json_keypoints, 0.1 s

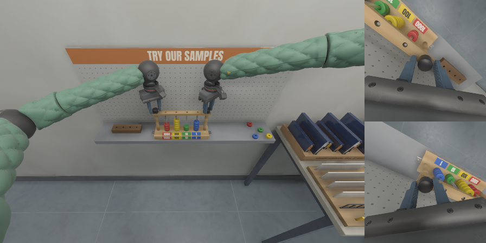R 735 -138 181, 0 0 -100, -63 77 0, 32. L 737 134 179, 0 0 -100, -47 88 0, 38. Base. Head 0 44. Camera 148 -1 670, 71 -1 -70, -1 -100 0
{"right": {"points": [735.6, -137.9, 300.5, 751.7, -157.6, 180.4, 718.8, -117.5, 180.6]}, "left": {"points": [737.4, 133.8, 298.9, 723.6, 159.3, 179.0, 750.4, 108.4, 178.9]}, "base": [0.0, 0.0, 0.000], "head": [-0.009, 0.764]}

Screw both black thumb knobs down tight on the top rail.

{"right": {"points": [736.0, -138.0, 299.9, 751.1, -154.6, 179.8, 720.1, -120.7, 180.1]}, "left": {"points": [736.6, 133.7, 298.3, 725.3, 153.8, 178.3, 749.1, 113.8, 178.4]}, "base": [0.0, 0.1, 0.000], "head": [-0.007, 0.763]}
